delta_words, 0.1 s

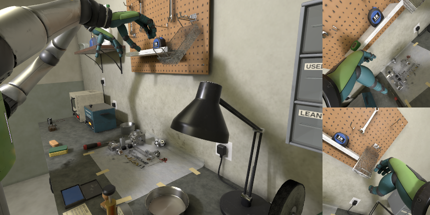R -58 -74 703, 55 76 35, 66 -65 38, 49, tips 15 15 124, 21 78 126, 4 79 125, -12 80 122, -28 82 110. L -260 -48 994, 0 100 0, -93 0 -37, 96, tips 15 12 123, 21 -106 124, 4 -106 125, -13 -107 122, -28 -104 102. Camera 496, -1 23 97, 100 4 0

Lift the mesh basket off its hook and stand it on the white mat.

R right 6 up 5 away 25 tipaway 4 ccw 2 tipright 7 open 1t500500500i500501500m500500500r500500500l500500500
